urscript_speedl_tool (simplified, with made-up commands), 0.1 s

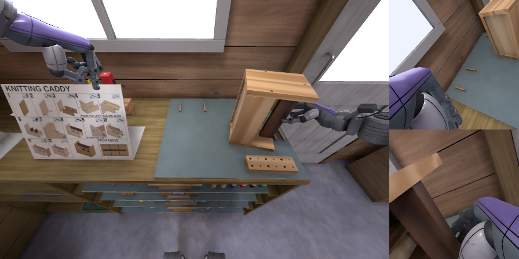R 341 340 368, -84 51 19, 22 0 98, 38, tips 15 20 124, 24 73 125, 6 73 125, -10 40 66. L -243 166 288, 0 100 0, -58 0 -81, 0, tips 21 -44 80, 17 -47 124, 6 -43 75, -10 -41 66. Base. Head 1 49. Camera 501, 0 75 66, 100 0 0

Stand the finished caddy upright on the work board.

right: speedl(in_tool([0.004, -0.002, 0.040, 0.00, 0.00, 0.00]), a=5)
right: rq_move(154)
right: set_thumb([0.000, 0.000, 0.000])
right: set_index([0.000, 0.000, 0.000])
right: set_middle([0.000, 0.000, 0.000])
right: set_ring([0.000, 0.000, 0.000])
left: speedl(in_tool([0.000, 0.000, 0.000, 0.00, 0.00, 0.00]), a=5)
left: rq_move(255)
left: set_thumb([0.000, 0.000, 0.000])
left: set_index([0.000, 0.000, 0.000])
left: set_middle([0.000, 0.000, 0.000])
left: set_ring([0.000, 0.000, 0.000])
set_base([0.000, 0.000, 0.00])
set_head([0.00, 0.00])
